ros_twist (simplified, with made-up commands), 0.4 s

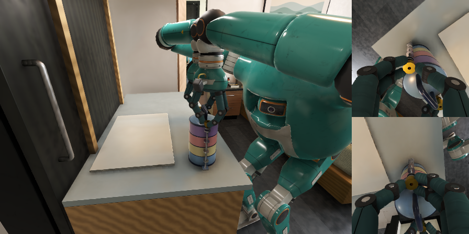R 392 -62 865, 1 0 -100, -87 50 -1, 11, tips 0 -15 145, 12 15 146, -12 12 145. L 433 41 867, 0 0 -100, 51 -86 0, 11, tips 0 15 145, 12 -12 145, -12 -14 146. Base. Camera 694 406 1077, -37 -83 -41, -91 42 -2

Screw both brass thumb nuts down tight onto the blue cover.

right_twist: {linear: {x: 0.002, y: -0.001, z: 0.006}, angular: {x: 0.00, y: 0.00, z: -0.46}}
right_gripper: {position: 0.014}
right_thumb: {thumb_x: 0.000, thumb_y: -0.031, thumb_z: 0.011}
right_index: {index_x: 0.000, index_y: 0.026, index_z: 0.008}
right_middle: {middle_x: 0.000, middle_y: 0.021, middle_z: 0.006}
left_twist: {linear: {x: -0.001, y: 0.000, z: 0.005}, angular: {x: 0.00, y: 0.01, z: -0.47}}
left_gripper: {position: 0.015}
left_thumb: {thumb_x: 0.000, thumb_y: 0.035, thumb_z: 0.010}
left_index: {index_x: 0.000, index_y: -0.016, index_z: 0.004}
left_middle: {middle_x: 0.000, middle_y: -0.025, middle_z: 0.007}
cmd_vel: {linear: {x: 0.000, y: 0.000}, angular: {z: 0.000}}
